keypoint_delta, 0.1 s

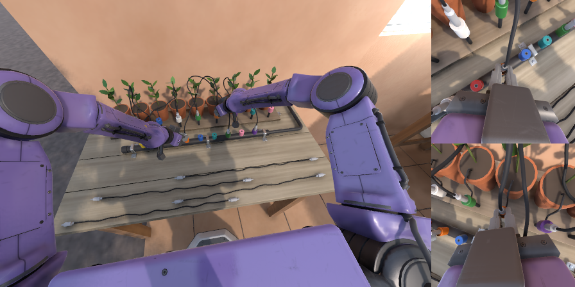R 13 553 591, -38 77 52, 81 0 59, 12. L -151 585 452, 35 76 54, 84 1 -55, 12. Base. Camera 658, 0 82 58, 100 0 0

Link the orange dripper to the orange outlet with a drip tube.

R501499501508500505488500491 L500499500490502505510502492 B500500500
